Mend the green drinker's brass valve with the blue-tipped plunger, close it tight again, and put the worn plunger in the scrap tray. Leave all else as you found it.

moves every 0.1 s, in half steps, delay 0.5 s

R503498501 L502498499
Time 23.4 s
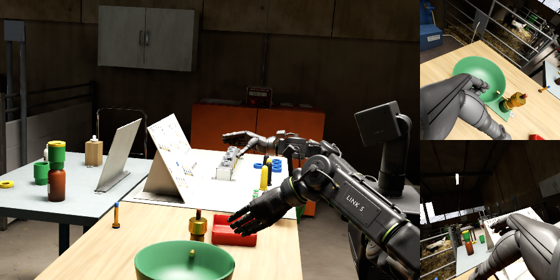C511 R525573627411534470456457579081t513490603i518589604m503590605r489590602l476588586e616588681 L530586507469549581575460553081t513510603i518411604m503411605r489410602l476412586e606585430

hold
Li501500500r500509501l500502501
L503500501m501500500r500536496l502520506
R502500499 Li502500500m502500500r502553473l505545497
Lr502543457l506551473
Lr502519463l503531461
Ll502509469
Ll500500489
Lr500499496l501500496
Rm500499500 Ll500499498
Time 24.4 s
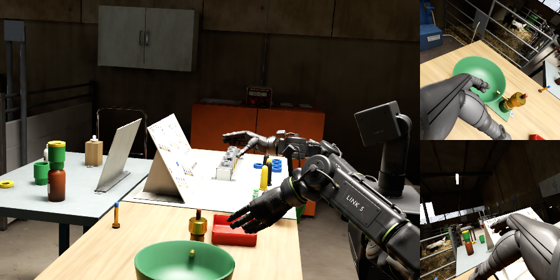C511 R525573627411534470456457579081t513490603i518589604m503590605r489590602l476588586e616588681 L530586507469549581575460553081t513510603i519411604m504411605r489448595l478436591e606585430

Ri498500500m500484499r500491501l500498501
Ri496500500m500463488r500464495l502480506
Ri496500500m501454468r502447472l505455497
Rm502466464r502458456l506449473
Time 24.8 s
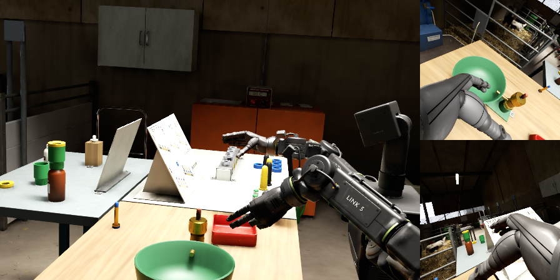C511 R525573626411534470456457579081t513490603i518589604m503590605r489590602l476588586e616588681 L530586507469549581575460553081t513511603i520411604m505411605r491467558l482468552e606585430

Rm501485474r502482464l503469461
Rm501496489l502491469
Rm500499495l500500489
Rm500500496r500500496l501500496
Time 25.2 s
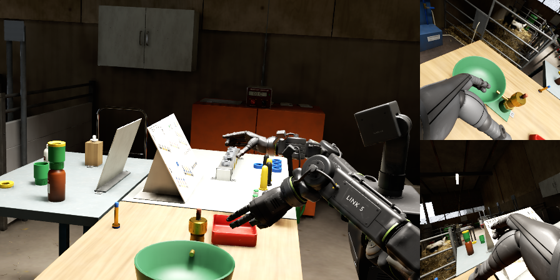C511 R525573626411534470456457579072t513490603i515589604m503560598r489564601l478574591e616588681 L530586507469549581575460553081t513511603i520411604m505411605r491466556l482467550e606585430

R503496501r500500498 L502496499
R503488501r500500498e500490500 L502488499e500490500
R503476501l500501499e500478500 L503476501e500478500
R502464499e500464500 L503464501e500464500
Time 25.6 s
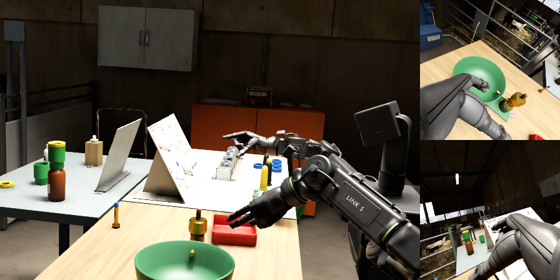C511 R525573626411534470456457579060t513489603i513588604m505536566r491533559l482532553e616588681 L530586507469549581575460553081t513511603i520411604m505411605r491466556l482467550e606585430

R502454499e497456499 L503454501e501454502
R502444499e497450499 L502444499e504444502
R503442501e497450499 L502444499e504442502
R503444501e500448500 L503444501e501444502
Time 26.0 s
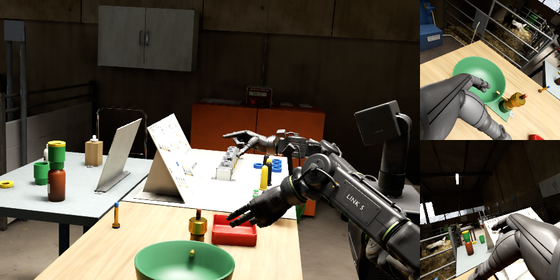C511 R525571627411534470456457579060t513489603i513588604m505537562r492533556l482532550e616586681 L530584507469549581575460553081t513511603i520411604m505411605r491466556l482467550e606583430

R503448501e500450500 L503448501e500448500
R503448501e500450500 L503448501e500450500
R502448499e500450500 L502448499e500450500
R502450499e500452500 L502450499e500452500
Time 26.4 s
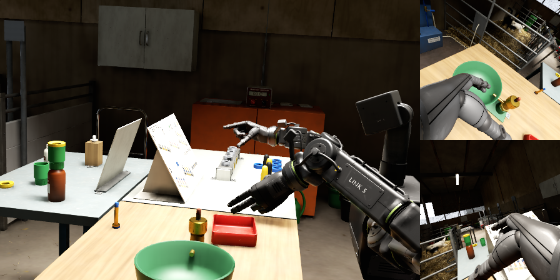C511 R525563626411534470456457579060t513489603i513588604m505536562r492533556l482533550e615580681 L530576507469549581575460553081t513511603i520411604m505411605r491466556l482467550e606576430

R502454499e500454500 L502454499e500454500
R503456501e500456500 L503456501e500456500
R503456501e500456500 L503454501e500456500
R503454501e500456500 L503454501e498456501
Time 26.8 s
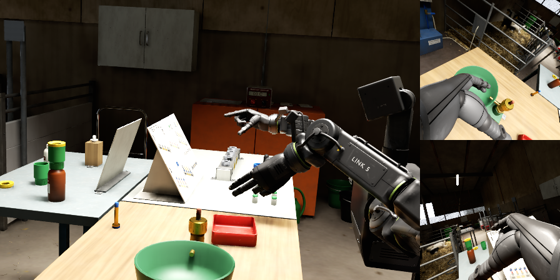C511 R525552627411534470456457579060t513489603i513588604m505536562r492533556l482533550e616568681 L530565507469549581575460553081t513511603i520411604m505411605r491466556l482467550e606564430

R503454501e498456501 L502454499e500456500
R502452499e498454501 L502454499e500452500
R502452499e500452500 L503452501e500450500
R502454499e500452500 L503454501e497454499
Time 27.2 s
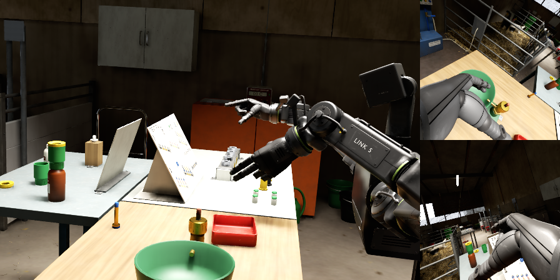C511 R525544627411534470456457579060t513489603i513588604m505536562r492533556l482533550e616560681 L530557507469549581575460553081t513511603i520411604m505411605r491466556l482467550e606556430

R503452501e500452500 L503452501e497452499
R503448501e500450500 L502448499e500448500
R503446501e500448500 L503446501e500446500
R503446501e500448500 L503448501e500448500
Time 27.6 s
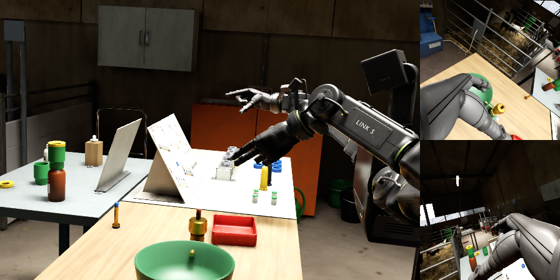C511 R525536626411534470456457579060t513489603i513588604m505536562r492533556l482533550e615552681 L530549507469549581575460553081t513511603i520411604m505411605r491466556l482467550e607548430

R503450501e500450500 L503450501e497452499
R503458501e501452502 L502458499e496460498
R502468499e501462502 L502468499e496470498
R502480499e500476500 L503480501e496482498
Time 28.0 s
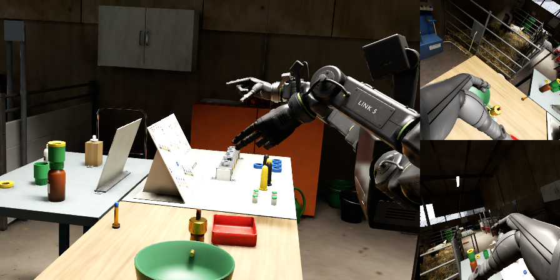C511 R525527627411534470456457579060t513489603i513588604m505536562r492533556l482533550e615543681 L530540507469549581575460553081t513511603i520411604m505411605r491466556l482467550e606538430

Le499492498
hold
L502498499
hold
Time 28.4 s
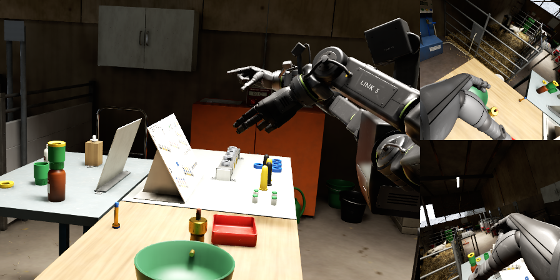C511 R525519627411534470456457579060t513489603i513588604m505536562r492533556l482533550e616534681 L530532507469549581575460553081t513511603i520411604m505411605r491466556l482467550e606531430

hold
B502504497
B508514490
B517527481
B523538474
B526542471
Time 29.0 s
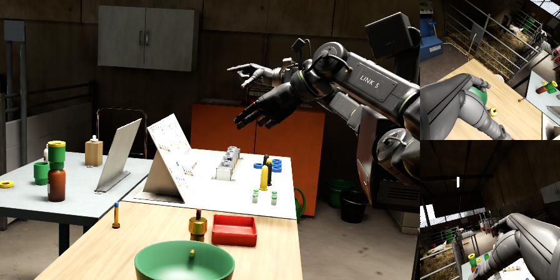C511 R525518627411534470456457579060t513489603i513588604m505536562r492533556l482533550e616533681 L530531507469549581575460553081t513511603i520411604m505411605r491466556l482467550e605530430

R496500493 B525540472
B520533477
B512520485
hold
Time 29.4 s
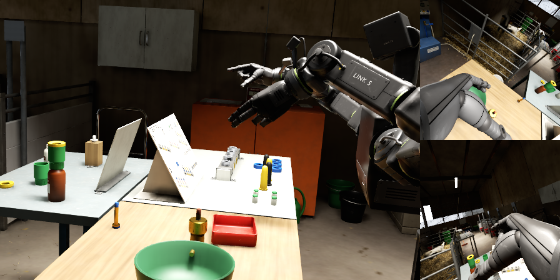C511 R524518626410534472459457581060t513489603i513588604m505536562r492533556l482533550e615533676 L526530507471550582577461551081t513511603i520411604m505411605r491466556l482467550e597530426

hold
hold
hold
hold
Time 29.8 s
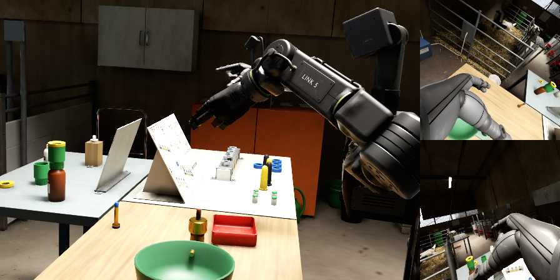C511 R514518618408535480465457583060t513489603i513588604m505536562r492533556l482533550e612533663 L506532498478549584580460544081t513511603i520411604m505411605r491466556l482467550e573530415

hold
hold
hold
hold
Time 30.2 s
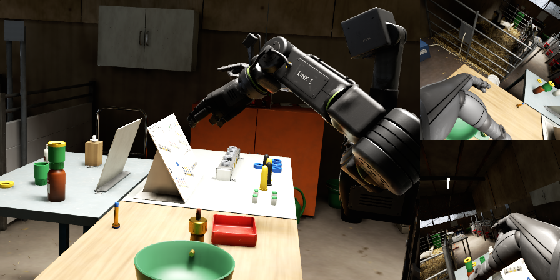C511 R516518620408534481467457584060t513489603i513588604m505536562r492533556l482533550e612533662 L507530501479549584581461543081t513511603i520411604m505411605r491466556l482467550e571530414

hold
L502500499
hold
E505505
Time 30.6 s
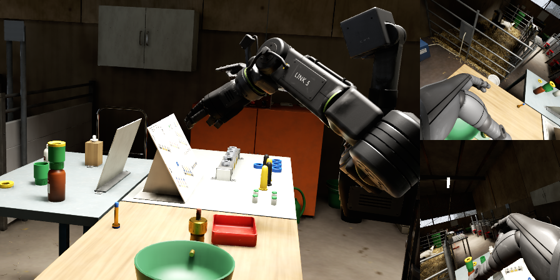C511 R515518619408534481466457584060t513489603i513588604m505536562r492533556l482533550e612533662 L505531500479549584581460543081t513511603i520411604m505411605r491466556l482467550e571530414

E524527
E553558
E580587
E593601
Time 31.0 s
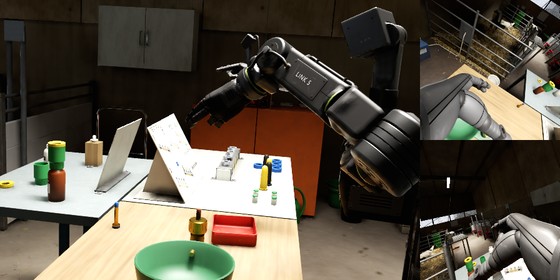C511 R515518619408534481466457584060t513489603i513588604m505536562r492533556l482533550e612533662 L506531500479549584581460543081t513511603i520411604m505411605r491466556l482467550e571530414

E587594
E562568
hold
hold
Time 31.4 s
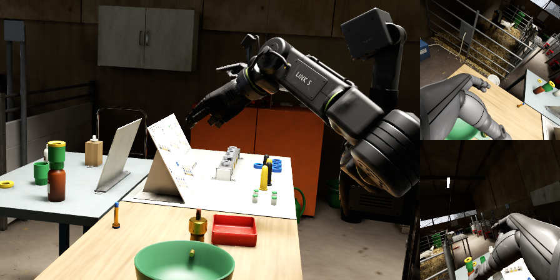C511 R515518619408534481466457584060t513489603i513588604m505536562r492533556l482533550e612533662 L506531500479549584581460543081t513511603i520411604m505411605r491466556l482467550e571530414

hold
hold
hold
hold
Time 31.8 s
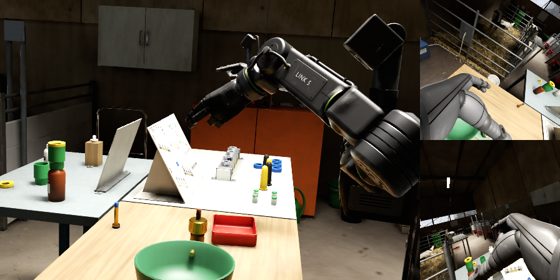C511 R515518619408534481466457584060t513489603i513588604m505536562r492533556l482533550e612533662 L506531500479549584581460543081t513511603i520411604m505411605r491466556l482467550e571530414

R502502498i499499500 L502502500500504500500i500501500
R501518490499494496500t500506501i499494501 L498518500496522501500t500494501i500509501m500506500e481536496
R499538480497488492500t500511501i500489501 L496538503490544501500t500489501i500514501m500512500e471556496
R495566466496480488500t500512501i500490500 L493556509486566504500t500488501i500512500m500512500e467558498
R494588454494474485500t500512500 L494566517485580506500t500495500i500505500m500506500e460556503
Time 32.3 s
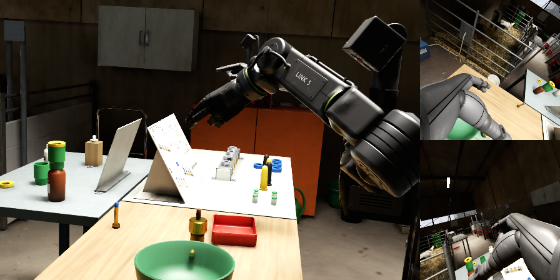C511 R515518619408534481466457584060t513489603i513588604m505536562r492533556l482533550e612533662 L506531500479549584581460543081t513511603i520411604m505411605r491466556l482467550e571530414

R492610445493466479500t500512500i500493499 L498568527487586510500t500495500i500502500m500505500
R492626439493462475500t500505500i500497500r500501499 L503564534490586515500t500495500i500503500m500502500
R489632435493460475500t501516499i501484499m500500498r500500498l500500499 L506560542493586519500t500486500i500508500m500507499r500500498l500500498
R489636431493458475500t500503500i500497500m501500500r500500499l500499500e476528501 L506556548495586523500t500497500i500501500m500502500r500500499l501500500e415584546
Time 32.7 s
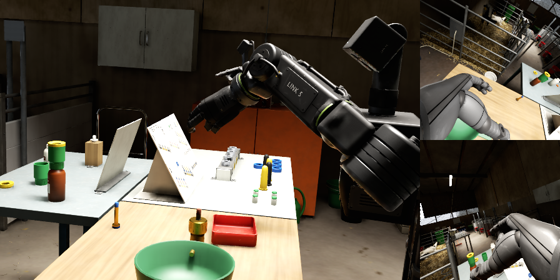C511 R515523617410537476461459583047t513498604i513577607m505536562r492533556l482533550e612534662 L505535500494552585587462530069t513502604i520423605m505419605r491466556l482467550e568535413

R489636431491458475500t500506499i500493499l500499500e467526498 L509552553500584526500t500502500i500497500r500500501e424562549
R489636431491458475500t499496500i499504500m500500501r500500501l500500501 L512548555502584530500r500500501l500500501e432538550
R489634431493458475500 L516546556504582532500m500499500e436526551
R489632433493460475500 L516544558507582533500e439518553
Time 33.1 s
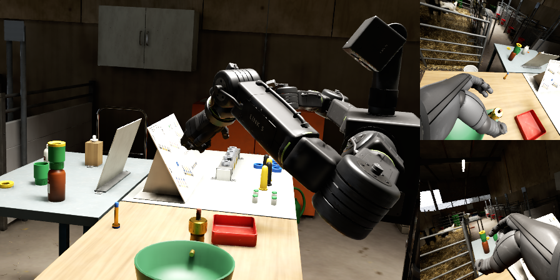C511 R513546604425547455438470572027t513512605i513567606m505537562r492534555l482533550e610540663 L506549506537560571593470478052t513493605i520429605m505426605r491466555l482467550e555551417

R490618441493464477500 L514542557509580533500e439510557
R491602449495470480500 L514542557511580535500e441498556
R493574463496476486500 L515542554511580537500e443492558
R496552472497484490500 L515540552513580537500e446490562
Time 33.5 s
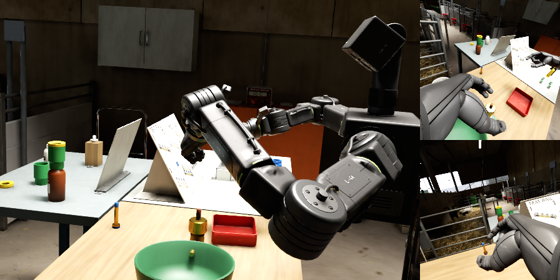C511 R511568593444554437420483557023t513514604i513564605m505536562r492533555l482532550e606544663 L508558513556567549576483437054t513494605i520427605m505427605r492466556l482467550e545559424

R500528486499490494500 L513540549515578536500e450484561
L508540545515578538500e451478567
L503540540515578538500e456466563
L497538537518578540500e461446558
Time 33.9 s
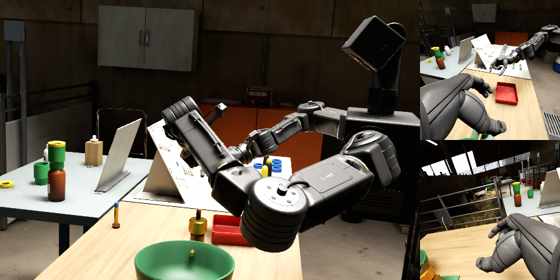C511 R509590581468557425407497538026t512512604i512566605m505536562r492533556l482533550e594550660 L511567524558579520531501405055t513494605i520426605m505427605r492466556l482467550e531561436

Re498500500 L490536530518578540500e465426557
L483534523518576540500e473414556
L474530514518576540500e480406559
L467526507516574540500e488408558
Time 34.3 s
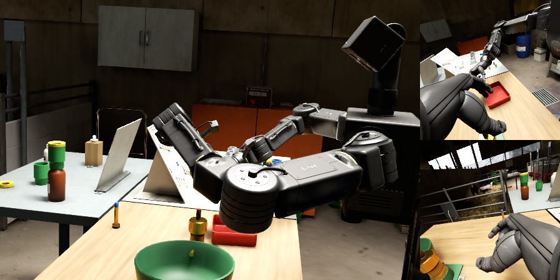C511 R509594579473558423406500533026t512512604i512566605m505536562r492533556l482533550e592551659 L512575532544590502480511403055t513494605i520426605m505427605r492466556l482467550e522557447

L468520500513564537500e495420551
L473514498510550529500e498440543
L483508496507532519500e500466526
R502498498 Le500486512
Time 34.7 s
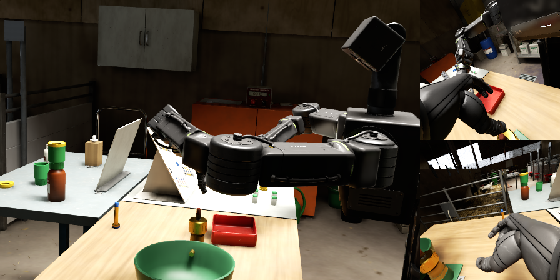C511 R509594579473558423406500533026t512512604i512566605m505536562r492533556l482533550e592551659 L508582537520598496435511425055t513494605i520426605m505427605r492466556l482467550e517543458

hold
hold
hold
hold
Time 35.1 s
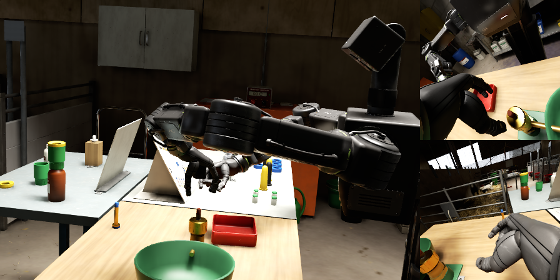C511 R509594579473558423406500533026t512512604i512566605m505536562r492533556l482533550e592551659 L502585537502600499414502450055t513494605i520426605m505427605r492466556l482467550e517533464

hold
R504498497 L504500499
hold
L504498499
L504498497
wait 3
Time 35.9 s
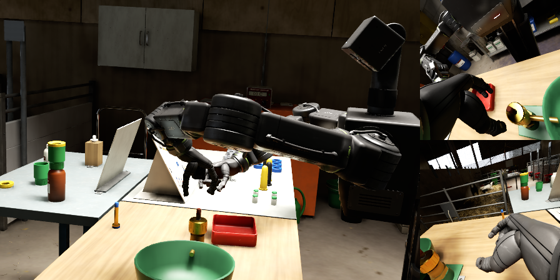C511 R509594579473558423406500533026t512512604i512566605m505536562r492533556l482533550e592551659 L502585537500600500412500453055t513494605i520426605m505427605r492466556l482467550e517531465

L504518497500510500500e496502513
L503538494500522500500e493498525
R502498500 L505558491500534500500e491498538
L505566491500540500500e490498546
L505570491500542500500e491500550
L505570489500540500500e491504550
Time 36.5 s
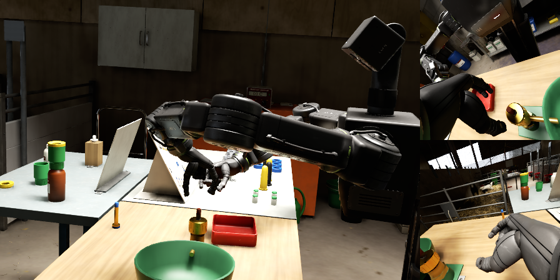C511 R509594579473558423406500533026t512512604i512566605m505536562r492533556l482533550e592551659 L502586537500600500411500454055t513494605i520426605m505427605r492466556l482467550e517531466

L505560491500534502500e492508542
L503546492500526502500e494508531
L503526494500516500500
L503512495500508500500
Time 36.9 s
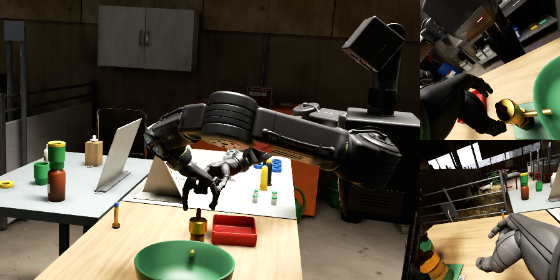C511 R509594579473558423406500533026t512512604i512566605m505536562r492533556l482533550e592551659 L502596535500600500404500473055t513494605i520426605m505427605r492466556l482467550e515530470

hold
L502498500t500498500i500503500m500503500
Lt500495500i500505500m500505500
Li500505500m500505500
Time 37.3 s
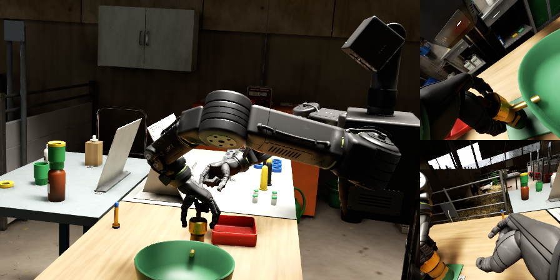C511 R509594579473558423406500533026t512512604i512566605m505536562r492533556l482533550e592551659 L503607534500600500400500493055t513494605i520426605m505427605r492466556l482467550e514532478

Lt500496500i500505500m500505500
Lt500496500i500505500m500505500
Lt500501500i500505500m500505500
Li500505500m500505500
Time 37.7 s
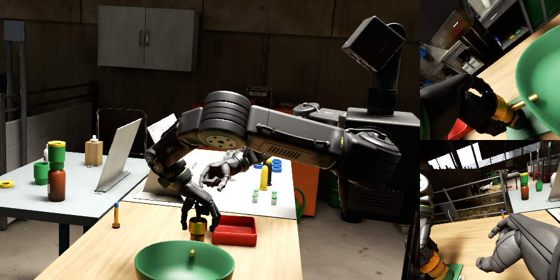C511 R509594579473558423406500533026t512512604i512566605m505536562r492533556l482533550e592551659 L503607534500600500400500495053t513494605i520428605m505428605r492466556l482467550e514532479

Lt500494499i500503499m500503499
Lt501478496i499509498m500509497r500500498l501500498
Lt503465490i498516496m500515494
L502500498500498500500t503462488i498519496m500518494r500500497l501500498
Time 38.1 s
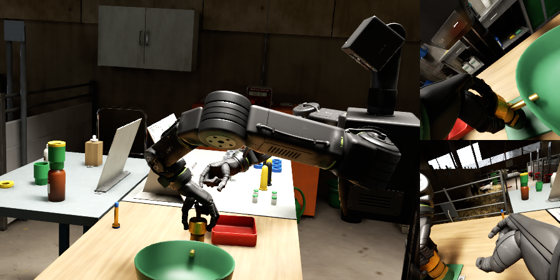C511 R509594579473558423406500533026t512512604i512566605m505536562r492533556l482533550e592551659 L503607534500600500400500495043t513490605i520435605m505435605r492466556l482467550e514532479

L502498498500492500500t504462487i498521495m499520493l500500498
L502498498500484500500r500500498
L502498498500474500500r500500498l500500498
L502500500500466500500r500500498
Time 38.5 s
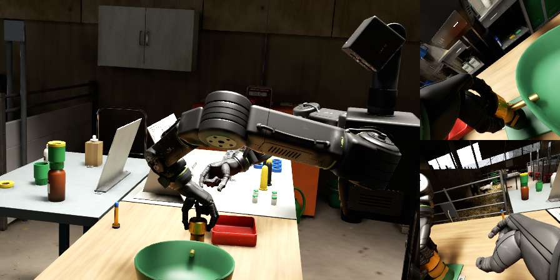C511 R509594579473558423406500533026t512512604i512566605m505536562r492533556l482533550e592551659 L503607534500600500400500494039t513488604i520436605m505437605r492466554l482467549e514532479

L502500500500460500500e503514463
L502498498500458500500r500500498l500499498
L502498498500456500500e506522453
L502500498500456500500e506524455
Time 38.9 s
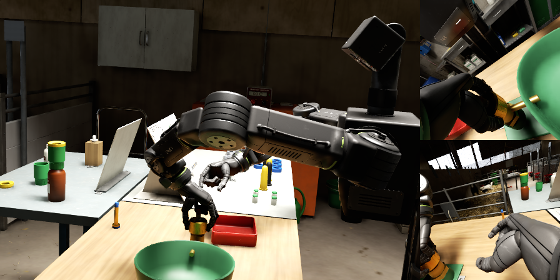C511 R509594579473558423406500533026t512512604i512566605m505536562r492533556l482533550e592551659 L503607534500600500401500486038t512488604i520437605m504437605r492467552l482467547e514532477

L502500498502456500500r500499498l500499499e508526453
L502500498502450500500e511528448
L502500498500428500500
L502500498500402500500e530514421
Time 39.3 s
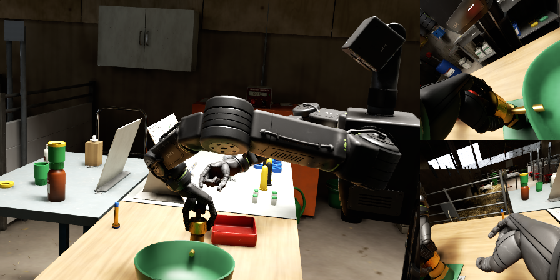C511 R509594579473558423406500533026t512512604i512566605m505536562r492533556l482533550e592551659 L503607534500600500407500464038t512488604i520437605m504437605r492467550l482466545e515533472

L502500498500386500500
L501500496502382500500m501519493r500499499l500500499e537486432
L501500496502388500500e532476451
L501500496502398500500e523466475
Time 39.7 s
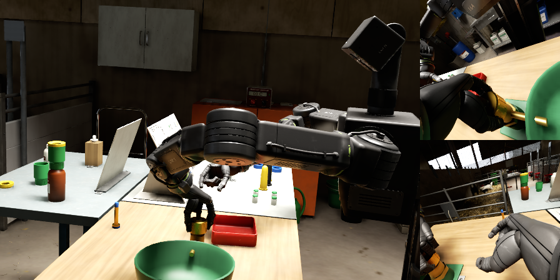C511 R509594579473558423406500533026t512512604i512566605m505536562r492533556l482533550e592551659 L503607534500600500421500438038t512488604i520437605m504437605r492466548l482465543e516537463

L506500497500406500500e516476482
L508500497500410500500e508512485
L506502497500408500500e502540482
L503500495500398500500
